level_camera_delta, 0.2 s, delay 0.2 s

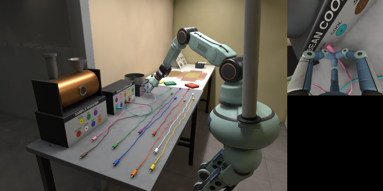R 10 494 1479, -61 77 17, 74 63 -21, 1, tips 0 -8 130, 8 4 133, -9 2 134. Base. Camera 534, 0 34 94, 100 1 0

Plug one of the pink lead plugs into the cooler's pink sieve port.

R501500499500500500514t500491502i507505499m495506498 B500500500
